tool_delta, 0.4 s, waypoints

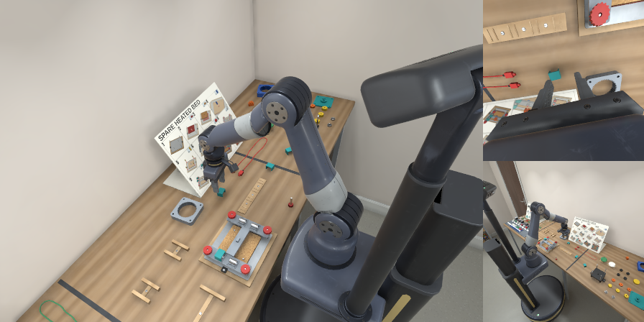R -135 840 744, -1 100 0, -35 0 -94, 44. Base. Camera 1753, -4 70 72, 100 6 0

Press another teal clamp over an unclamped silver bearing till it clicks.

R486469535500500498500 B500500500
